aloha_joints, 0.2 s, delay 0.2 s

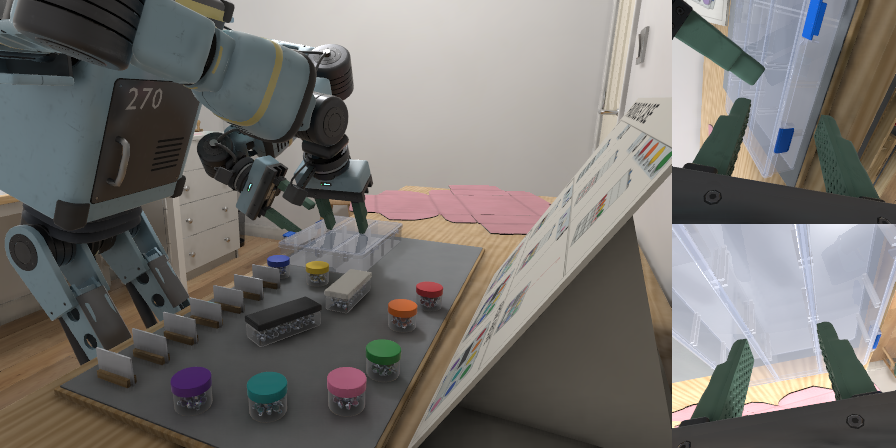R joints 110 34 -109 101 -87 40 -19, 491 -53 60, 8 50 -86, -99 15 0, 50. L joints 106 -2 -130 121 14 -102 42, 396 -22 57, 86 -13 -49, -48 8 -87, 50. Torso joints 440. Base. Camera 698 -790 265, -28 92 -26, 96 29 0
[1.848, -0.040, -2.261, 2.116, 0.240, -1.776, 0.733, 0.46, 1.912, 0.589, -1.911, 1.759, -1.518, 0.705, -0.328, 0.45, 0.440, 0.000, 0.000, 0.000]

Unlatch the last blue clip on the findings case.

[1.878, 0.046, -2.297, 2.107, 0.189, -1.679, 0.732, 0.46, 1.897, 0.577, -1.923, 1.743, -1.532, 0.700, -0.326, 0.46, 0.439, 0.000, 0.000, 0.000]
